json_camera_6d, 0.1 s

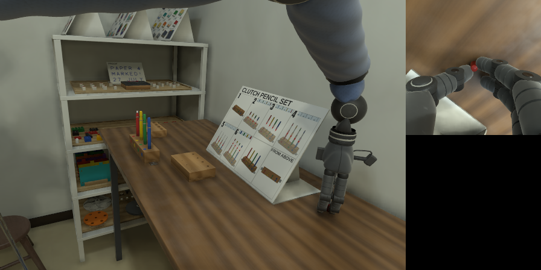R 337 184 724, -5 95 32, -36 29 -89, 7, tips 0 -12 177, 15 13 179, -15 22 178. Base. Camera 412, 5 -95 -32
{"arm": {"position": [0.337, 0.184, 0.724], "rotation": [0.932, 0.157, -0.327, -0.359, 0.286, -0.888], "gripper": 0.007, "thumb": [0.000, -0.012, 0.177], "index": [0.015, 0.013, 0.179], "middle": [-0.015, 0.022, 0.178]}, "base": [0.000, 0.000, 0.000]}

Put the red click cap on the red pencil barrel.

{"arm": {"position": [0.337, 0.176, 0.721], "rotation": [0.932, 0.157, -0.326, -0.359, 0.286, -0.888], "gripper": 0.000, "thumb": [0.000, -0.008, 0.175], "index": [0.015, 0.006, 0.176], "middle": [-0.015, 0.022, 0.177]}, "base": [0.000, 0.000, 0.000]}
